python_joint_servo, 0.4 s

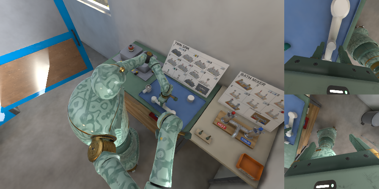R joints 129 48 -88 120 -103 125 -148, 366 -189 381, 0 0 -100, 0 -100 0, 110. L joints 89 46 -100 113 104 -92 52, 434 197 81, 0 0 -100, -70 -71 0, 46. Torso joints 306. Base. Camera 275 -380 1067, -2 56 -83, 100 -1 -3
right.servo_j([2.256, 0.840, -1.543, 2.099, -1.800, 2.177, -2.591])
right.gripper.move(0.110)
left.servo_j([1.546, 0.805, -1.742, 1.967, 1.821, -1.610, 0.900])
left.gripper.move(0.046)
torso.move(0.306)
base.move(0.000, 0.000, 0.000)

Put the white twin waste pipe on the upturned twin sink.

left.servo_j([1.453, 0.781, -1.751, 1.906, 1.709, -1.538, 0.859])
